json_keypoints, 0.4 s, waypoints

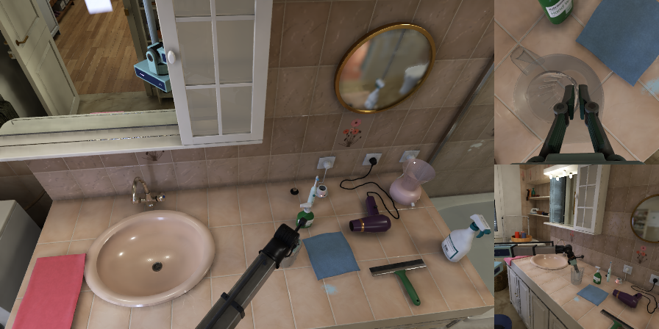R 31 -865 970, 3 -42 -91, -100 -1 -2, 6. Base. Camera -192 -233 2132, 41 -55 -73, -80 -61 2
{"arm": {"points": [28.2, -814.8, 1078.5, 44.5, -865.2, 970.0, 18.3, -865.4, 969.3]}, "base": [0.0, 0.0, 0.000]}

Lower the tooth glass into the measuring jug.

{"arm": {"points": [27.5, -814.3, 1067.7, 40.9, -864.6, 959.1, 20.9, -864.8, 958.6]}, "base": [-0.1, 0.0, 0.000]}
